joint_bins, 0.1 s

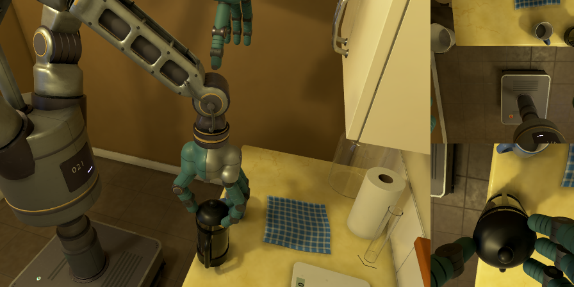R joints -17 44 -13 92 -15 48 8, 732 -114 219, 0 -1 -100, 98 17 0, 85, tips 0 -53 231, 37 48 234, 0 60 234, -37 44 234. L joints -15 18 -10 84 -17 80 99, 660 257 546, 0 0 -100, 0 -100 0, 202, tips 0 120 232, 37 -117 234, 0 -117 234, -37 -117 234. Torso joints 260. Camera 915 -652 855, -25 77 -59, 95 31 1

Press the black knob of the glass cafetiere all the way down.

128 128 128 127 128 128 128 110 128 127 128 128 130 128 128 129 128 128 129 128 128 128 128 128 128 128 128 255 128 128 128 128 128 128 128 128 128 128 128 128 128
